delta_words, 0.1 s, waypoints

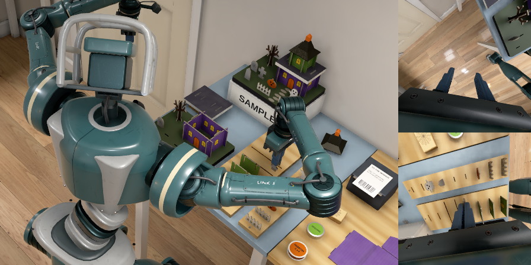R 335 1192 1089, 0 100 0, -69 0 -72, 2. L -128 1122 1506, 0 100 -1, -1 -1 -100, 48. Base. Camera 1320, 6 71 70, 100 -9 0

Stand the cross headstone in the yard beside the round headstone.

R left 72 down 9 away 28 tipaway 0 close 2 L down 1 tipaway 0 B500501499
